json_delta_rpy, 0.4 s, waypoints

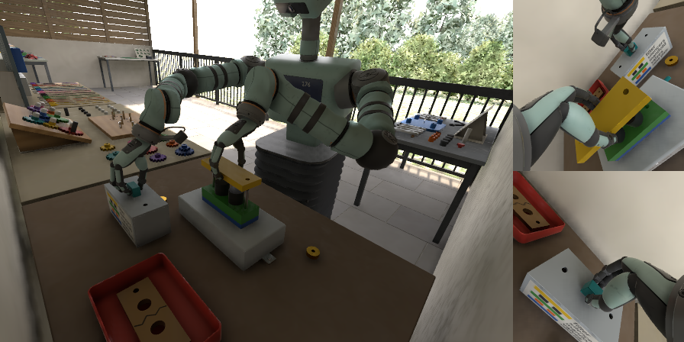R 708 -97 879, 0 0 -100, 99 -14 0, 13, tips 13 25 104, 20 51 105, 6 51 105. L 577 86 941, 2 9 -100, -99 14 -1, 49, tips 12 -9 104, 20 -70 105, 6 -71 106. Base. Camera 947 408 1185, -74 -50 -44, -59 81 7

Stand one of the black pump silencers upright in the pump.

{"right": {"position": {"x": -0.2, "y": 0.7, "z": 0.2}, "grip": 0.00, "thumb": {"thumb_x": 1.0, "thumb_y": 15.4, "thumb_z": -4.8}, "index": {"index_x": -0.9, "index_y": -5.9, "index_z": -1.8}, "middle": {"middle_x": -0.8, "middle_y": -8.5, "middle_z": -3.6}}, "left": {"position": {"x": 0.0, "y": 0.0, "z": -4.0}, "rotation": {"roll": -0.6, "pitch": 0.3, "yaw": -0.4}, "grip": 0.43, "thumb": {"thumb_x": 0.7, "thumb_y": -16.9, "thumb_z": -2.0}, "index": {"index_x": -0.7, "index_y": 8.5, "index_z": -0.1}, "middle": {"middle_x": 0.0, "middle_y": 8.7, "middle_z": -1.7}}, "base": {"forward": 0.0, "left": -0.1, "turn_left": 0.0}}
